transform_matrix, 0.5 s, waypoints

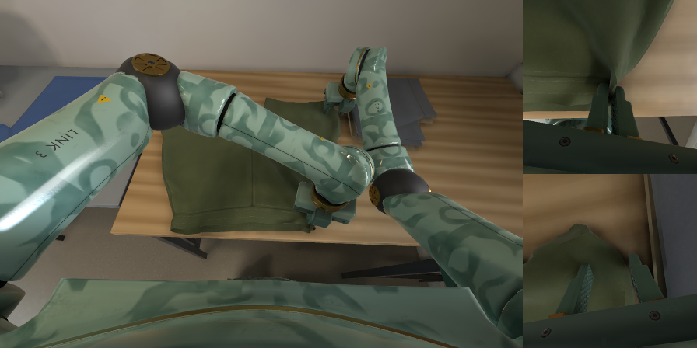R 675 -228 801, 34 0 -94, 0 -100 0, 44. L 309 -121 797, -6 0 -100, -27 -96 1, 7. Base. Camera 168 2 1270, 49 1 -87, 2 -100 0
right matrix: 0.939 -0.005 0.343 0.675 -0.004 -1.000 -0.002 -0.228 0.343 0.000 -0.939 0.801; gripper: 0.044
left matrix: 0.961 -0.269 -0.061 0.309 -0.269 -0.963 0.002 -0.121 -0.060 0.015 -0.998 0.797; gripper: 0.007
base: 0.000 0.000 0.000

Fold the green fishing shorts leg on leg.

left matrix: 0.966 -0.248 -0.075 0.309 -0.249 -0.968 -0.003 -0.118 -0.072 0.021 -0.997 0.805; gripper: 0.005
